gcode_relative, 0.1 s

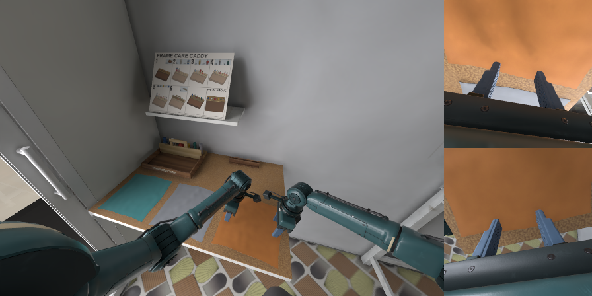R 490 -78 43, 0 16 -99, 100 -2 0, 55. L 497 118 35, 1 18 -98, -100 3 -1, 55. Base. Head 18 33. Camera 114 28 628, 80 26 -55, 31 -95 0

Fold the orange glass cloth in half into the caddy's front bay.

T1 G91 G1 X-0.1 Y0.0 Z-4.5
T2 G91 G1 X0.1 Y-0.1 Z-2.0 A0.2 B0.4 C0.0 S55.3
